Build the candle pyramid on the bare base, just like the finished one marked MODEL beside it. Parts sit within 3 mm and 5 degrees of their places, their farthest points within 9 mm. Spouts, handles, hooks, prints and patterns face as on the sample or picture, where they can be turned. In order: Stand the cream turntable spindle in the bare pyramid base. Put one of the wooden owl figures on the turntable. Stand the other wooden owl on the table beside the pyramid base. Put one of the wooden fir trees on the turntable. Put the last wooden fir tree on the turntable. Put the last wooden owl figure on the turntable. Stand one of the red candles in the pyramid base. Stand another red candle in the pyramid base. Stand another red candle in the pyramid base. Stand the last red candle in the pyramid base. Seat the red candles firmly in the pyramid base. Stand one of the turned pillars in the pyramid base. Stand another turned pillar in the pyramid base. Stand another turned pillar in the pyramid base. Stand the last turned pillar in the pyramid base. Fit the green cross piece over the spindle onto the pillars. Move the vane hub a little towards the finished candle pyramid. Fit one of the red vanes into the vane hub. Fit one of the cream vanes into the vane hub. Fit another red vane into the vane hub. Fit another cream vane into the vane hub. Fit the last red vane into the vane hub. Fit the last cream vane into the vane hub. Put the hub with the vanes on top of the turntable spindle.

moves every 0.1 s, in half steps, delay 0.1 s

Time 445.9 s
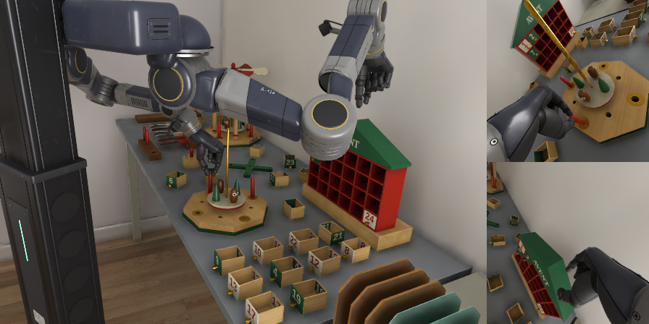C522 R577550489500600500557500582022t515521624i515573626m507543574r490540566l479539559e538547412 L478618525501600499400501508000t514463623i516446625m507455562r490458556l479458551e384566568

Lt500502500i500498500
Lt500503500i500497500
Lt500503500i499497500
hold
Lt500500499
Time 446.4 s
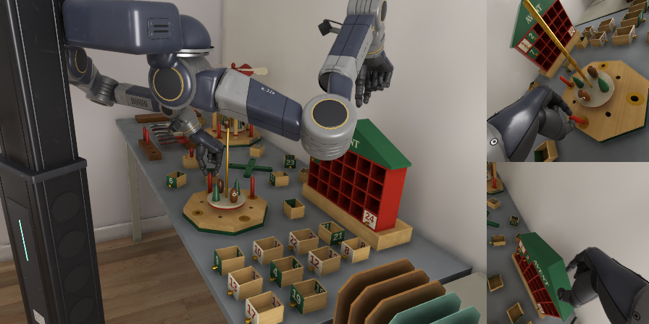C522 R577550489500600500557500582022t515521624i515573626m507543574r490540566l479539559e538547411 L478619525500600499400500508004t514467623i516441625m507455563r490458556l479458551e384566568

L498498498t501503500i500495500m500500502r500500502l500501501
L498486498t501505501i500494500m500502506r501503503l500501504e504488506
L498472500i499494500m500501505r500501506l500501503e505480508
L498470500m500503505r500501504l501501505e503482508
L498476500m500501504r500500503
L496486500t501501500i500499500r500500502l500501504
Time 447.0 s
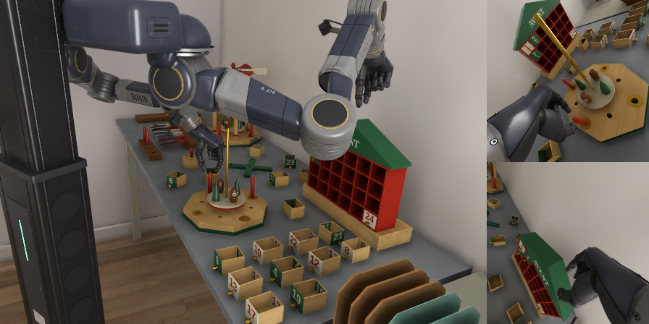C522 R577550489500600500557500582022t515521624i515573626m507543574r490540566l479539559e538546411 L478614525500600499400500508011t514472624i515434625m507457569r490460561l478460555e384563569

Lm499500502r500500502l500501502
Lm499499502r500500502l500500502
Lr500500502
L496496502500498498500t500504500i500497500r500500502
L487480515500490498500m500499501
L475464532500482500500
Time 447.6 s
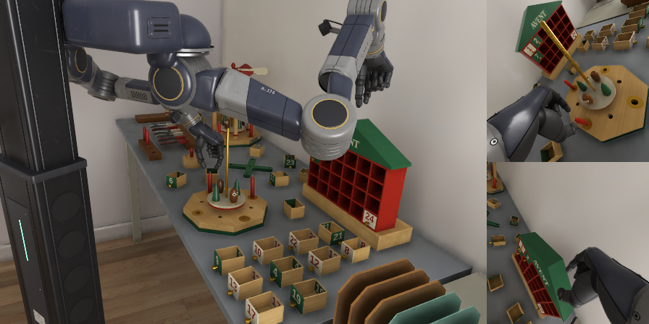C522 R577550489500600500557500582022t515521624i515573626m507543574r490540566l479539559e538546411 L478612525501600499400501507013t515473624i515432625m506457573r490460565l478461559e384562569

L459466557500474500500t500501500
L446474574500466500500e426486498
L439486584500464500500e418486492
L437496587500466502500
L437500587500466502500
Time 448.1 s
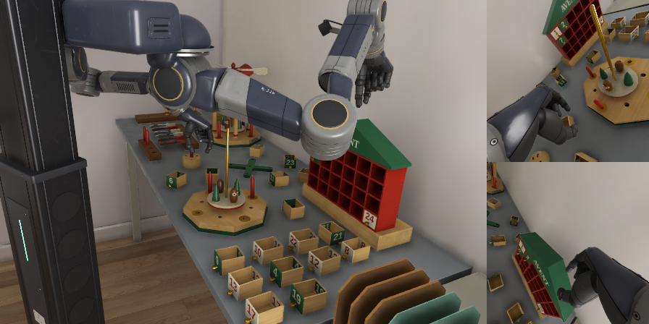C522 R577550489500600500557500582022t515521624i515573626m507543574r490540566l479539559e538547411 L466605541501600499402501481018t515476624i515430625m506456574r490460566l479460560e368559569

L437500587502466500500
L437500585502466500500e432492473
L439500586500466500500e442488473
L439498588500466500500
L439498588500468500500
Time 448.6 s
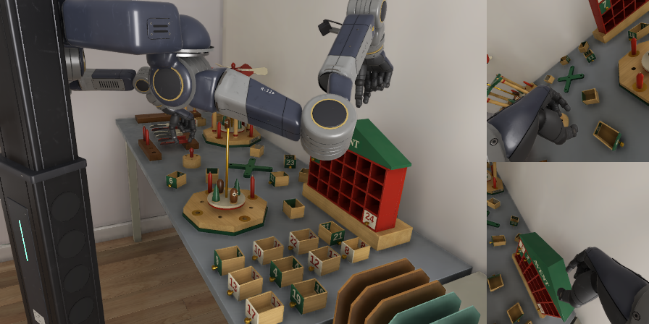C522 R577550489500600500557500582022t515521624i515573626m507543574r490540566l479539559e538547411 L451605563501600500411501453018t515476624i515430625m506456574r490460566l479460560e347558561

L437500587502468502500
L437500585502466502500e471492482
L439500586500466500500e475490484
L439498588500466500500e481494486
L439498588502466500500e489496491
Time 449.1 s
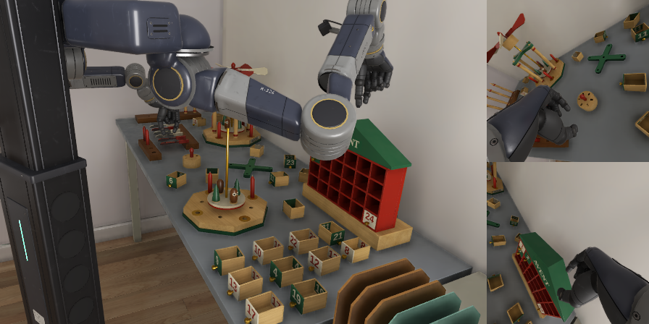C522 R577550489500600500557500582022t515521624i515573626m507543574r490540566l479539559e538547412 L433605590501600500433500426018t515476624i515430625m506456574r490460566l479460560e337556554

L439500586502466500500e492496495
L437500585500466500500e498496500
L437498585500466500500e502494504
L439498588502466500500
L441502586502466500500
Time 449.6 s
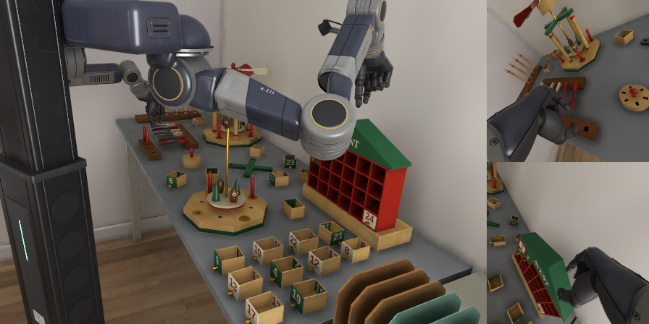C522 R577550489500600500557500582022t515521624i515573626m507543574r490540566l479539559e538547412 L416605614501600500461500408018t515476624i515430625m506456574r490460566l479460560e335555553

L444516580500466500500
L450532570500466502500e523506516
L464538549502474502500e521508514
L478534528502482500500
L489520511
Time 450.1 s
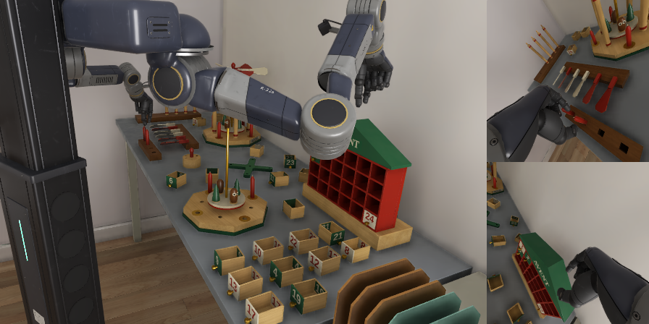C522 R577550489500600500557500582022t515521624i515573626m507543574r490540566l479539559e538547411 L402611635500600500490500401018t515476624i515430625m506456574r490460566l479460560e339556556

hold
hold
hold
hold
hold
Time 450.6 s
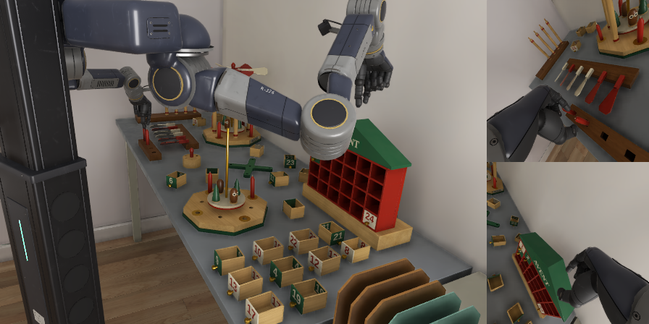C522 R577550489500600500557500582022t515521624i515573626m507543574r490540566l479539559e538547411 L401614636500600500494500400018t515476624i515430625m506456574r490460566l479460560e340558556

L500498498
hold
L500498498
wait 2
L500516498500498500500t500499500i500501500
L500532500t500494499i500505499m500500499r500500499l500500499
L500536500t500499500i500501500m500500501r500499500l500501500
L498534500500500502500t500496499i500504499m500500499r500500499l500500499
